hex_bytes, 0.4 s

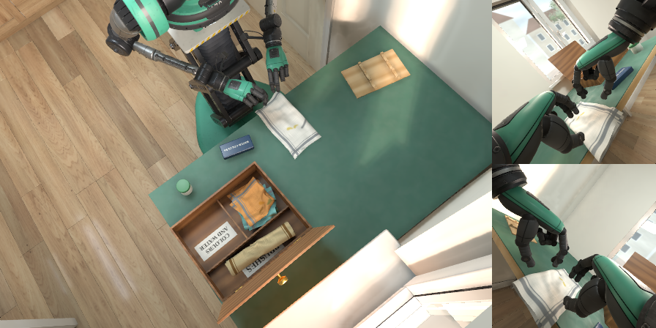R -110 1323 717, 53 81 -24, 75 -58 -31, 35, tips 15 22 124, 24 72 125, 6 72 125, -10 40 66, -21 39 60. L -51 1327 779, 8 84 -53, -6 53 84, 35, tips 14 -22 124, 24 -72 125, 6 -72 125, -10 -40 66, -22 -39 59. Base. Camera 2203, -11 93 34, 99 12 0

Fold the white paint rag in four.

8917947D77E87AC897A1980080080080080080080080080080080080080080080080780F7FF8A47D9757A19800800800800800800800800800800800800800800800800800800
